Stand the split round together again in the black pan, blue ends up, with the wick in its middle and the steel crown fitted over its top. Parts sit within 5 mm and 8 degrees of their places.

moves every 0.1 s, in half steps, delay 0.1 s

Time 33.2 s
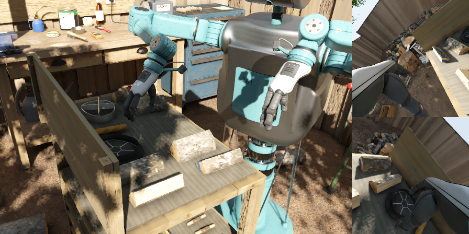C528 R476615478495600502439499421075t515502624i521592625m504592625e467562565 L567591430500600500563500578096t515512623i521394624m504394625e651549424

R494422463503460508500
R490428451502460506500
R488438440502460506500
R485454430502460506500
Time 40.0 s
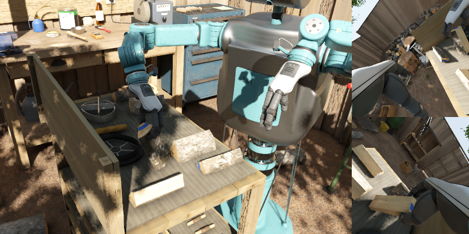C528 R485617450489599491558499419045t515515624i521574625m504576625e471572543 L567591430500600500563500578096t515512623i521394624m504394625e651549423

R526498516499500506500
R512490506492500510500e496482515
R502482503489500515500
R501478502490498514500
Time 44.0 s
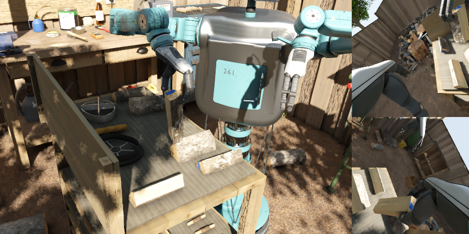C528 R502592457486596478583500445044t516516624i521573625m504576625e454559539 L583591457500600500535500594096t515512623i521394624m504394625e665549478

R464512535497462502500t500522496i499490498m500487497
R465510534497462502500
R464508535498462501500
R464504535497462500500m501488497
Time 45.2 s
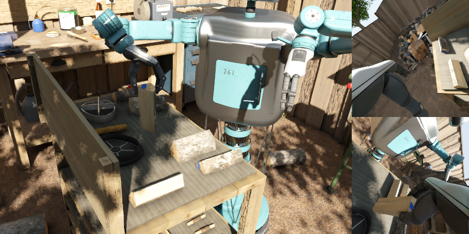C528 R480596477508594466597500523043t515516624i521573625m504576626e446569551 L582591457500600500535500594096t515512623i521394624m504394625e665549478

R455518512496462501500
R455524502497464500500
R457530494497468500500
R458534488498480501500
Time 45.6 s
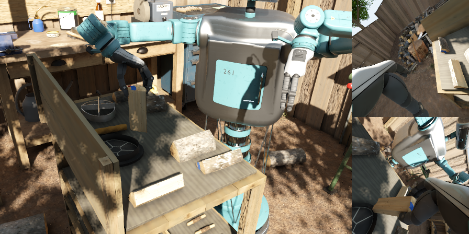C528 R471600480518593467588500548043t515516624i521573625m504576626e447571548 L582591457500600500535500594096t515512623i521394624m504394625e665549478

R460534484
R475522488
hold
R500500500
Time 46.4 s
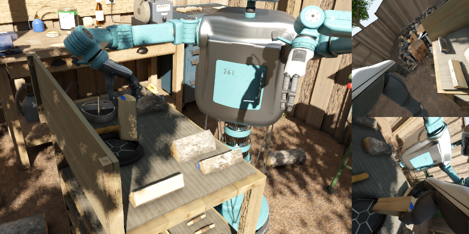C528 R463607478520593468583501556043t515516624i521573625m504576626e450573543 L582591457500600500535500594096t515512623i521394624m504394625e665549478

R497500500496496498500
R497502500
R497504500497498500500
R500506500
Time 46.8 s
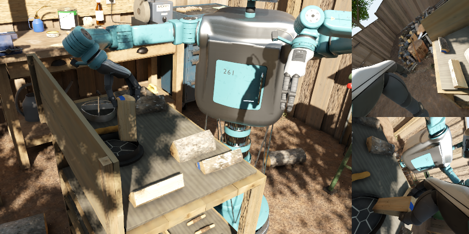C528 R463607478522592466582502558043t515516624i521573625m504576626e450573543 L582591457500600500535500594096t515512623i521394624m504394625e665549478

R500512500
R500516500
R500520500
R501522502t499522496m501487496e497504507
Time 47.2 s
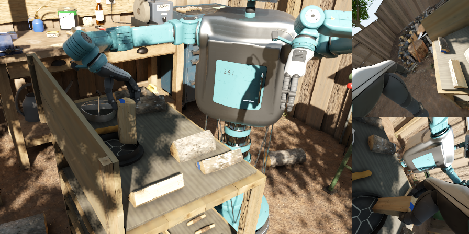C528 R463610477522591466581502558043t515516624i521573625m504576626e450575543 L582591457500600500535500594096t515512623i521394624m504394625e665549478

R501522502
R501520502
R501516502
R500510500
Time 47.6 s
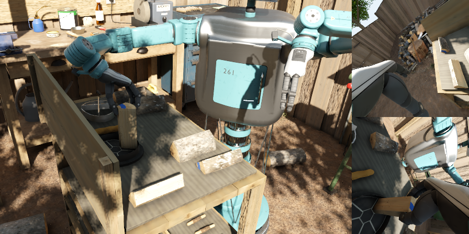C528 R463615478522591466581502558043t515516624i521573625m504576626e449576544 L582591457500600500535500594096t515512623i521394624m504394625e665549478

hold
hold
hold
R500500500t500511498i500495499m500493498
Rt501500500i500499500m500499500
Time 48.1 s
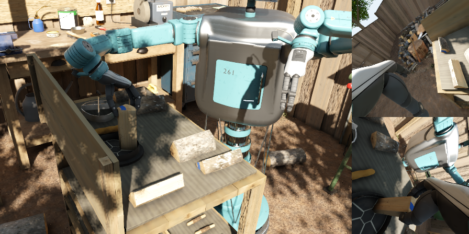C528 R463615478522591466581502558043t515516624i521573625m504576626e449577544 L582591457500600500535500594096t515512623i521394624m504394625e665549478

Rt500499500i500501500m500501500
Rt500499500i500502500m500502500
Rt499499500i500503500m500503500
Rt500498500i500503500m500503500
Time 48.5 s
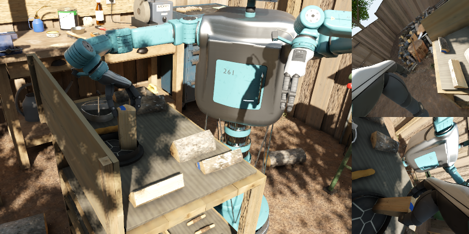C528 R463615478522591466581502558047t515514624i521574625m504578626e449577544 L582591457500600500535500594096t515512623i521394624m504394625e665549478

Rt500493500i500509501m500507500
Rt500494500
Rt500497500i500506500m500504500
hold
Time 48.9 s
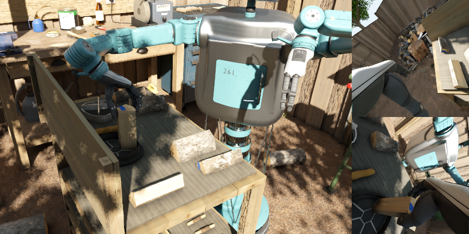C528 R463615478522591466581502558061t515508625i521583626m504584626e449577544 L582591457500600500535500594096t515512623i521394624m504394625e665549478

Rt500501500
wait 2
R500476500
R500450500
R502428499
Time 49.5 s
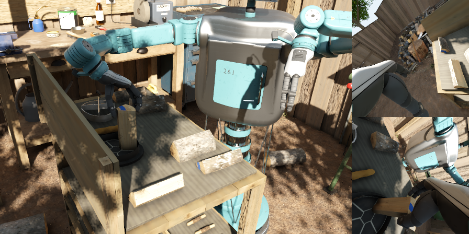C528 R463614478522591466582502558061t515509625i521584625m504585626e449576544 L582591457500600500535500594096t515512623i521394624m504394625e665549478

R503420500
R502424499
R500440500e508462490
R500466500e505476497
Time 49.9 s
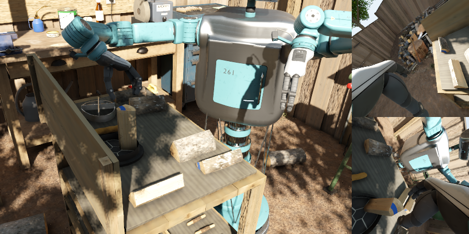C528 R463599478522591465581502558061t515509625i521584625m504585626e451570542 L582591457500600500535500594096t515512623i521394624m504394625e665548478

hold
hold
hold
R500500500
hold
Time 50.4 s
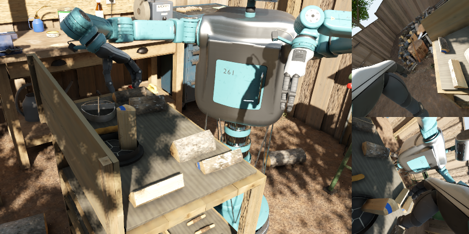C528 R463594478522591466581502558061t515509625i521584625m504585626e451567541 L582591457500600500535500594096t515512623i521394624m504394625e665549478

B497496500
B492489500
B486481500
B480473500
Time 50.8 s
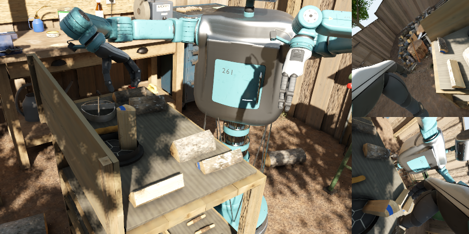C528 R461594480522591466581502558061t515509625i521584625m504585626e450567543 L581591460500600500535500594096t515512623i521394624m504394625e664549480

B475466500
B471460500
B467455500
B464451500
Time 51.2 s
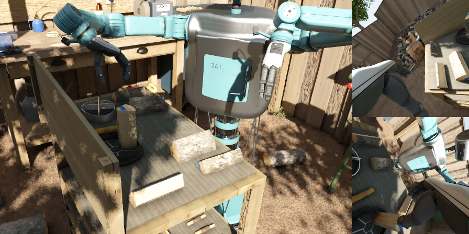C528 R450594497522591466581502558061t515509625i521584625m504585626e440567558 L570591476500600500535500594096t515512623i521394624m504394625e654549494

B462447500
B461445500
B460445500
B460446500
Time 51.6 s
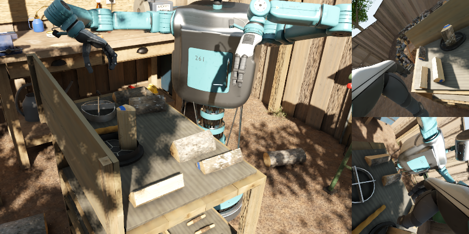C528 R434594521522591466581502558061t515509625i521584625m504585626e425567581 L554591500500600500535500594096t515512623i521394624m504394625e638549518

B461447500
B464450500
B467454500
B470459500
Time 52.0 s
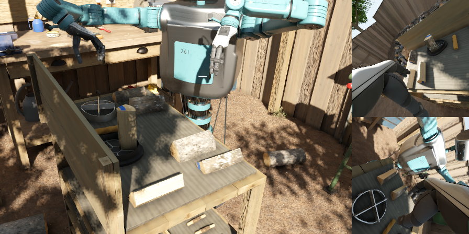C528 R419594545522591465581502558061t515509625i521584625m504585626e409567605 L538591524500600500535500594096t515512623i521394624m504394625e623549542

B474465500
B479472500
B485479500
B491486500
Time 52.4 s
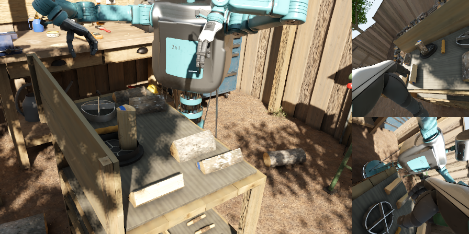C528 R409594560522591465581502558061t515509625i521584625m504585626e398567622 L529591539500600500535500594096t515512623i521394624m504394625e612549558

B496494500
hold
hold
hold
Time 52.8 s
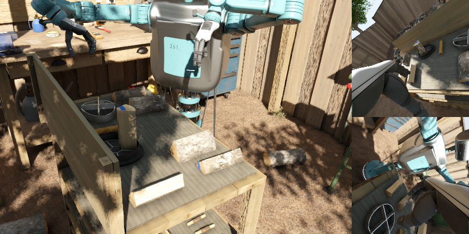C528 R408594562522591466581502558061t515509625i521584625m504585626e396567626 L527591541500600500535500594096t515512623i521394624m504394625e609549562

hold
hold
hold
L479512508498492501500t500498501i500502501m500502500
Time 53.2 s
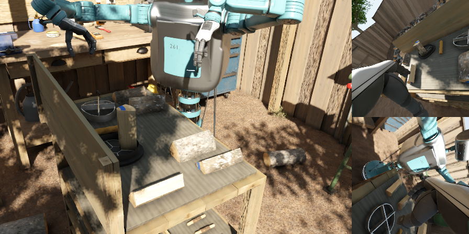C528 R408594562522591466581502558061t515509625i521584625m504585626e396567625 L527591541500600500535500594096t515512623i521394624m504394625e609549562

L454524518494482502500t500493501i500507501m500508500
L437532525494476502500t500489501i500511501m500512500
L434534524494474502500t500488500i500513500m500512500
L436534523493474500500t500488500i500511500m500512500
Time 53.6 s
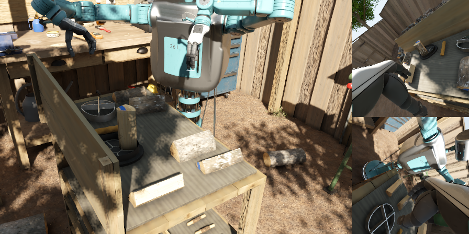C528 R407594562522591466581502558061t515509625i521584625m504585626e396567625 L518596545499600497523503597084t515503624i521404626m504403625e599546558

L436536523491474501500t500489501i500506501m500504500e388484483
L437538525491474501500t500497500i500501500m500501500
L438540524491474501500t500495500i500502500m500501500
L438542524493474500500t500483498i500511499m500507499
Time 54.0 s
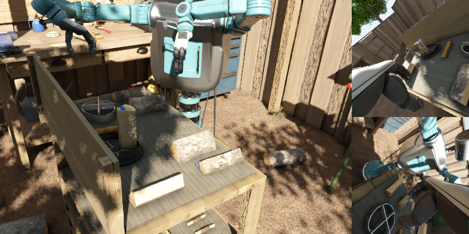C528 R407594562522591466581502558061t515509625i521584625m504585626e396567625 L504604549500600491504509599067t516493625i521412626m504410625e576543554

L440546522493474500500t500501500i500500499m500502500
L442548521493474500500i500498500m500501500
L446552521493474500500e399528519
L458560517493474500500e408526525
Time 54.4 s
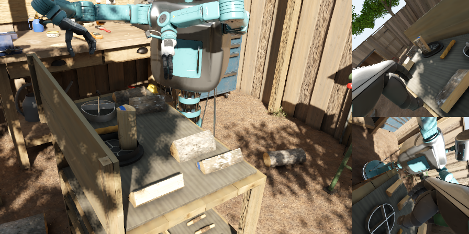C528 R407594562522591466581502558061t515509625i521584625m504585626e396567625 L492613554503599486485515598063t515491625i521414625m504413625e553548555

L469566512493476500500e428548516
L482566505494484499500e458570500
L494560502497492500500e481578491
L500536500e494554492
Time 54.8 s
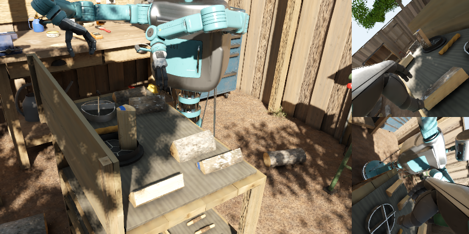C528 R407594562522591466581502558061t515509625i521584625m504585626e396567625 L487626556506598482471519594065t515493625i521413626m504413625e538558558

L501514502
hold
hold
hold
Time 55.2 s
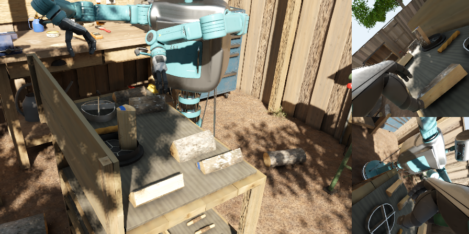C528 R407594562522591466581502558061t515509625i521584625m504585626e396567625 L487630556506598482471519594065t515493625i521413626m504413625e537565557

L500514497500498500500e500522497
L501530494e505542494
L503546493
L503554493
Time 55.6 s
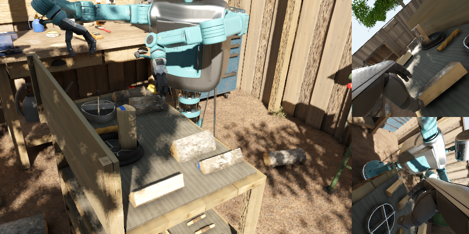C528 R407594562522591466581502558061t515509625i521584625m504585626e396567625 L487633555506598482470519593065t515493625i521413626m504413625e537569556

L502554496e503544498
L499550496t500498500i500502500m500502500e506550498
L500540497t500497500i500501500m500501500e504540499
L500528497t500492500i500504500m500503500
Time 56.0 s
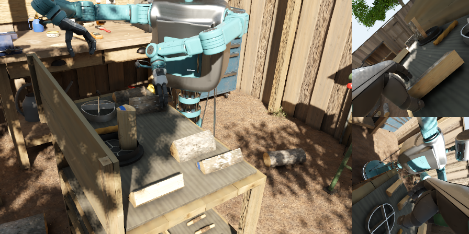C528 R408594562522591466581502558061t515509625i521584625m504585626e396567625 L487644554506598482470519594064t515493625i521414626m504414625e538578556

L502514499t500499500i500501500m500501500
Lt500495500i500504500m500503500
Lt500503500i500499500m500500501
L500502500t499499500i500502500m500502500
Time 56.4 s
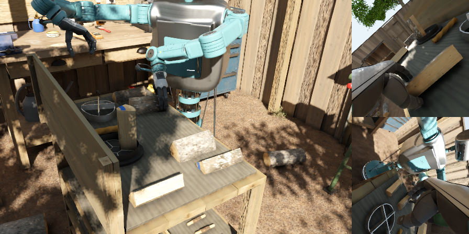C528 R408594562522591466581502558061t515509625i521584625m504585626e396567625 L487647554506598482470519594056t516488625i521417626m504416625e538581556

Lt499496500i500505500m500505500
Lt499496500i500505500
Li500505500m500505500
Lt500496500i500505500m500505500
Li500505500m500505500
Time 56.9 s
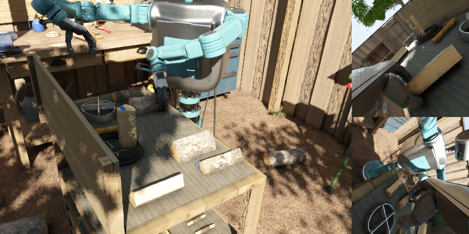C528 R407594562522591466581502558061t515509625i521584625m504585626e396567625 L487647554505598482470519594050t515487625i521421626m504421625e538581556

Lt500498500i500501500m500501500
Lt500492499i500504499m500501499
Lt500487498i500507499m500502499
Lt501485498i500508499m500504499
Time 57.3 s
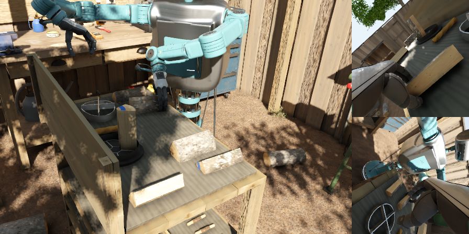C528 R408594562522591466581502558061t515509625i521584625m504585626e396567625 L487647554506598482470519594048t515486625i521424626m504423625e538581556

Lt501486498i500510498m500506499
Li500511498m500508498
hold
Lm500507499
hold
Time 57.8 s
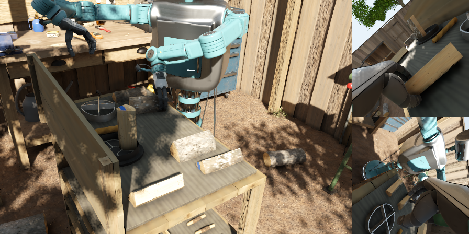C528 R408594562522591466581502558061t515509625i521584625m504585626e396567625 L487647554506598481470520593042t515482624i521425625m504424625e538581556

hold
L512464506503504500500e513464491
L524430513504508502500e521418488
L527426511502510503500e525406490
L523444508501510504500e527432493
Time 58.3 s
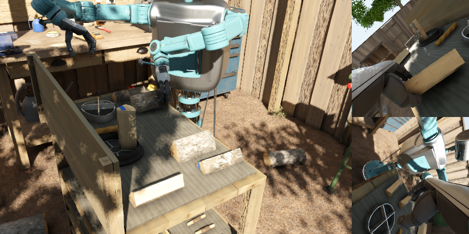C528 R407594562522591466581502558061t515509625i521584625m504585626e396567625 L490638556504598482474518595041t516482624i522427625m504426625e540573555

L514454502502508503500
L504456499502508503500
L499460498502508503500t501487498i499507499m500504499
L492462496503508505500
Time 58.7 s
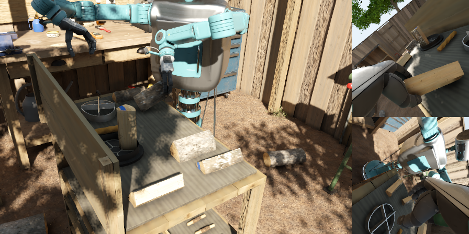C528 R408594562522591466581502558061t515509625i521584625m504585626e396567625 L493629556500599483480516597040t516482624i522428625m504426625e545563553

L483464493505506504500
L477468492505506504500
L470472489505506507500
L465474488505506507500
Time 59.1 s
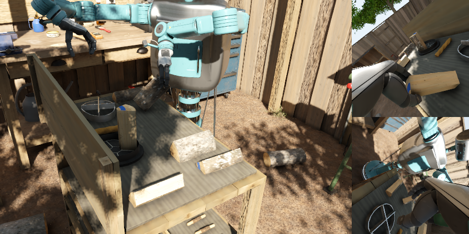C528 R407594562522591466581502558061t515509625i521584625m504585626e396567625 L488621555496599487484512598039t516481624i521428625m504426625e548558553

L460478484506506505500
L457482484506504505500t500486498i500509499m500507499
L454486483506504505500e483496507
L452490484506504505500e485498506
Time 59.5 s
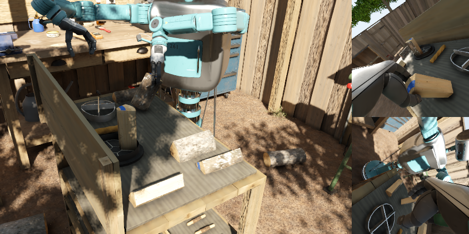C528 R408594562522591466581502558061t515509625i521584625m504585626e396566625 L480618552493599491487508599038t516481624i521429625m504427625e547558554

L452494484507504507500e480504507
L454500483507502507500e482510505
L454504483507502507500
L457504484506502505500
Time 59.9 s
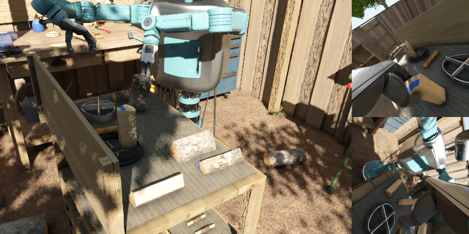C528 R408594562522591466581502558061t515509625i521584625m504585626e396567625 L470617549489599497489502599038t515481624i521429626m504427625e543558555

L471498491505500497500e472514509
L486488498502500486500e474512511
L494478499502500482500e475506513
L497476500501500484500e475502513
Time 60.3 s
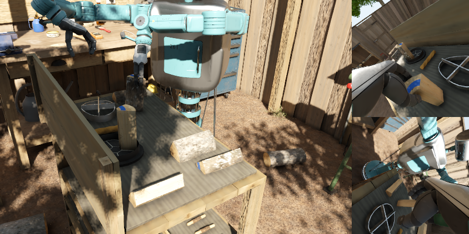C528 R407594562522591466581502558061t515509625i521584625m504585626e396567625 L465616547494600500489499599038t515481624i521429626m504427626e538561557

L500486500500500490500
L500494500
hold
hold
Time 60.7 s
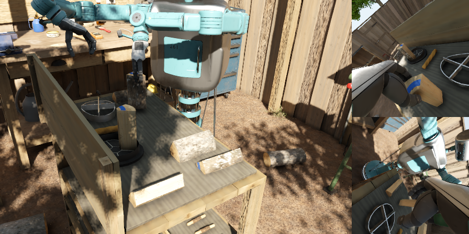C528 R407594562522591466581502558061t515509625i521584625m504585626e396567625 L465613547500600501489499599038t515481624i521429626m504427626e534561559

hold
L500474500
L500450500
L500436500
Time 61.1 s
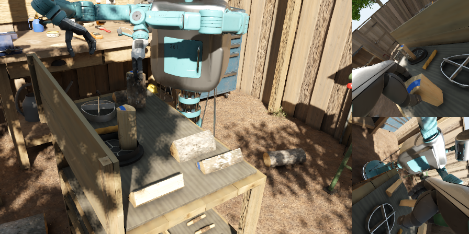C528 R407594562522591466581502558061t515509625i521584625m504585626e396567625 L465610547500600501489499599038t515481624i521429626m504427626e535560559

L501442502
L500464500
L500486500
hold
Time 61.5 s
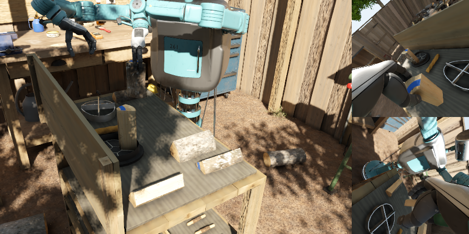C528 R408594562522591466581502558061t515509625i521584625m504585626e396567625 L465601547500600501489499599038t515481624i521429626m504427626e535555560

hold
hold
B500502498
B500506493
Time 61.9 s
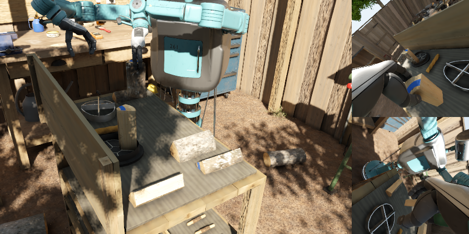C528 R407594562522591466581502558061t515509625i521584625m504585626e396567625 L465601547500600501489499599038t515481624i521429626m504427626e535555560

B500512485
B501519477
B501526469
B501532461
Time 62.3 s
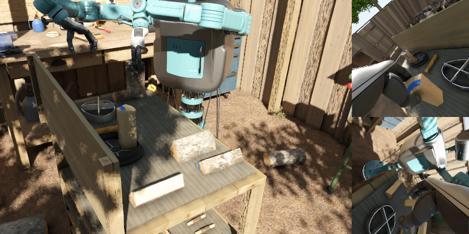C528 R408594566520591464584502553061t515509625i521584625m504585626e399567629 L465601548500600501495499600038t515481624i521429626m504427626e535555558

B501537454
B502542448
B502547442
B503552436
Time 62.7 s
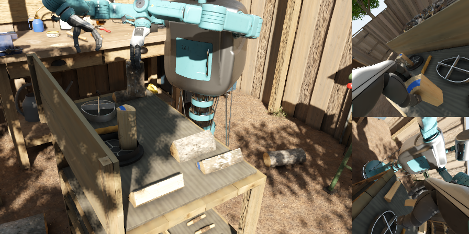C528 R411594576515591462591502541061t515509625i521584625m504585626e410567639 L464601551500600500509499600038t515481624i521429626m504427626e535555551

B503556431
B504559427
B504561424
B505563421
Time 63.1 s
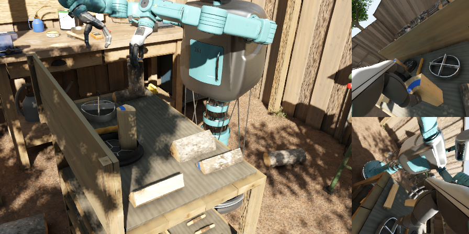C528 R418594591506591459598502520061t515509625i521584625m504585626e430567652 L465601555500600500530499595038t515481624i521429626m504427626e534555540

B505565419
B505567418
B504567417
B505566418
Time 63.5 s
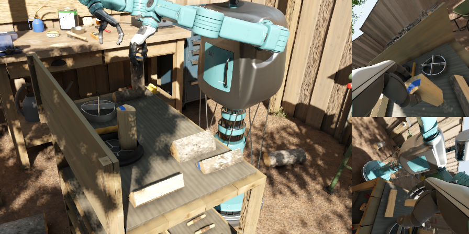C528 R429594606496591459600502495061t515509625i521584625m504585626e456567662 L466601559501600500553499585038t515481624i521429626m504427626e529555528

B505565419
B505564421
B504562424
B503559427
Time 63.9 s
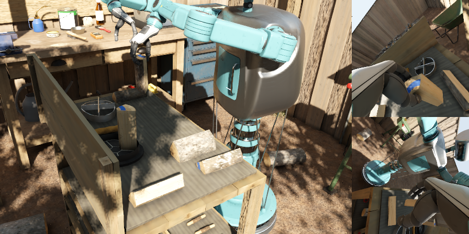C528 R444594617486591461596502471061t515509625i521584625m504585626e484567665 L468601562501600500572499570038t515481624i521429626m504427626e522555517

B503555431
B503551437
B503546442
B502542448
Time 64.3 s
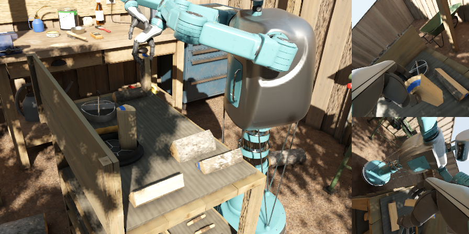C528 R458594623479591465588502452061t515509625i521584625m504585626e508567662 L470601565501600500584499554038t515481624i521429626m504427626e514555509

B501537455
B501531462
B501525469
B500518477
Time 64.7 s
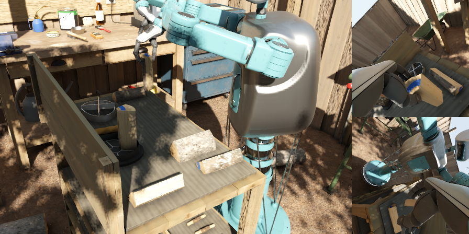C528 R468594626474591468581502441061t515509625i521584625m504585626e523567658 L472601566501600500591499542038t515481624i521429626m504427626e507555505

B500512485
B500506492
hold
hold
